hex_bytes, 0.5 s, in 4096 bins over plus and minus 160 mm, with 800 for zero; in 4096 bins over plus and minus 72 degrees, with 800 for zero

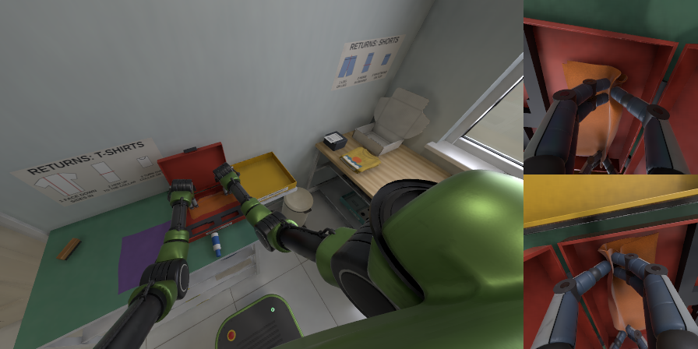R -195 803 583, 0 100 0, 37 0 -93, 0, tips 0 -8 144, 12 9 146, -12 10 146. L -361 802 496, 0 100 -1, -48 1 88, 0, tips 0 9 143, 12 -9 145, -12 -9 145. Base. Camera 1615, 0 75 66, 100 0 0

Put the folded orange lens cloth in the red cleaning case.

7F97B47B7800800800DA280076F81780088481480087A8127F984B7B8800800800DE780089D82880076C82280077281D800800800
